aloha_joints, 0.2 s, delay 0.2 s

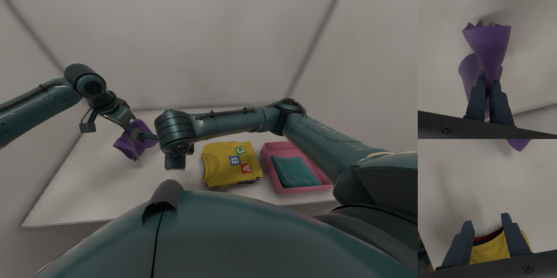R joints 69 15 -79 122 50 -103 17, 368 22 961, 40 11 -91, 91 -18 37, 38. L joints 76 41 -74 98 72 -90 14, 521 179 967, 20 -2 -98, 64 76 11, 7. Torso joints 411. Base. Head -14 50. Camera 104 -19 1335, 62 -16 -77, -24 -97 0
[1.334, 0.711, -1.300, 1.705, 1.257, -1.569, 0.241, 0.07, 1.198, 0.257, -1.385, 2.135, 0.870, -1.793, 0.294, 0.35, 0.411, 0.000, 0.000, 0.000, -0.245, 0.873]

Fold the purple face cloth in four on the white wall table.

[1.360, 0.672, -1.333, 1.668, 1.232, -1.530, -0.048, 0.04, 1.197, 0.257, -1.386, 2.135, 0.868, -1.792, 0.294, 0.35, 0.412, 0.000, 0.000, 0.000, -0.245, 0.873]
